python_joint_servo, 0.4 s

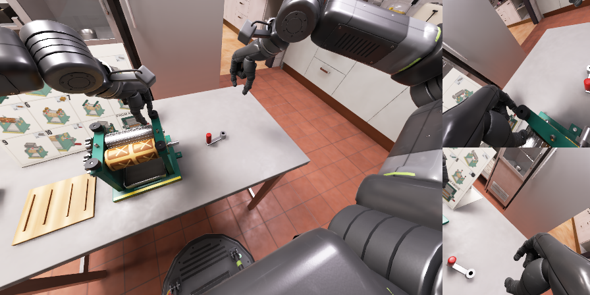R joints 138 64 -111 112 89 -69 40, 505 -274 1011, -1 0 -100, 99 16 -1, 21, tips 15 22 124, 15 72 125, 6 44 74, -10 40 66, -21 39 59. L joints 129 26 -111 103 84 -54 57, 532 16 956, 0 0 -100, -90 44 0, 19, tips 15 -23 124, 15 -71 126, 6 -43 74, -10 -40 66, -21 -39 59. Torso joints 190. Base. Camera 143 -33 1264, 52 -29 -80, -40 -91 6
right.servo_j([2.416, 1.113, -1.936, 1.949, 1.546, -1.197, 0.691])
right.gripper.move(0.021)
right.move_thumb(0.015, 0.022, 0.124)
right.move_index(0.015, 0.072, 0.125)
right.move_middle(0.006, 0.044, 0.074)
right.move_ring(-0.010, 0.040, 0.066)
right.move_little(-0.021, 0.039, 0.059)
left.servo_j([2.243, 0.448, -1.934, 1.796, 1.460, -0.938, 0.997])
left.gripper.move(0.019)
left.move_thumb(0.015, -0.023, 0.124)
left.move_index(0.015, -0.071, 0.126)
left.move_middle(0.006, -0.043, 0.074)
left.move_ring(-0.010, -0.040, 0.066)
left.move_little(-0.021, -0.039, 0.059)
torso.move(0.190)
base.move(0.000, 0.000, 0.000)

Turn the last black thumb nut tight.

right.servo_j([2.418, 1.114, -1.936, 1.950, 1.547, -1.199, 0.691])
right.move_thumb(0.015, 0.021, 0.125)
right.move_index(0.015, 0.071, 0.125)
left.servo_j([2.233, 0.357, -1.927, 1.713, 1.478, -0.937, 1.002])
left.move_index(0.015, -0.069, 0.125)
